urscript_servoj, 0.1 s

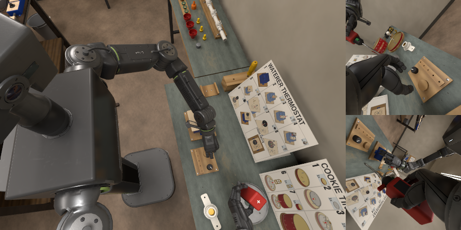R joints 59 73 -89 97 -3 46 -17, 494 -229 291, 79 56 -26, -58 82 0, 36, tips 20 12 104, 18 62 107, 3 59 107, -10 56 102, -24 83 88. L joints 59 27 -97 90 78 -32 -37, 438 -29 118, 12 -6 -99, 5 100 -5, 44, tips 13 -11 104, 20 -68 106, 5 -68 105, -8 -34 56, -18 -33 51. Torso joints 939. Base. Camera 286 -184 953, 3 40 -92, 98 -20 -6
servoj([1.0297, 1.2786, -1.5530, 1.6994, -0.0600, 0.7954, -0.2990]) # right
rq_move(141) # right
set_thumb([0.020, 0.012, 0.104]) # right
set_index([0.018, 0.062, 0.107]) # right
set_middle([0.003, 0.059, 0.107]) # right
set_ring([-0.010, 0.056, 0.102]) # right
set_little([-0.024, 0.083, 0.088]) # right
servoj([1.0312, 0.4731, -1.6849, 1.5765, 1.3698, -0.5646, -0.6430]) # left
rq_move(116) # left
set_thumb([0.013, -0.011, 0.104]) # left
set_index([0.020, -0.068, 0.106]) # left
set_middle([0.005, -0.068, 0.105]) # left
set_ring([-0.008, -0.034, 0.056]) # left
set_little([-0.018, -0.033, 0.051]) # left
set_torso([0.939])
set_base([0.000, 0.000, 0.0000])

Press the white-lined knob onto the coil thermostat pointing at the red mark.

servoj([1.0305, 1.2809, -1.5529, 1.7033, -0.0608, 0.7945, -0.2982]) # right
rq_move(188) # right
set_thumb([0.017, 0.037, 0.098]) # right
set_index([0.017, 0.050, 0.104]) # right
set_middle([0.004, 0.050, 0.105]) # right
set_ring([-0.011, 0.052, 0.101]) # right
servoj([1.0144, 0.2230, -1.6578, 1.2544, 1.6315, -0.7243, -0.9621]) # left
rq_move(114) # left
set_ring([-0.009, -0.034, 0.056]) # left
set_base([0.000, 0.000, -0.0002])
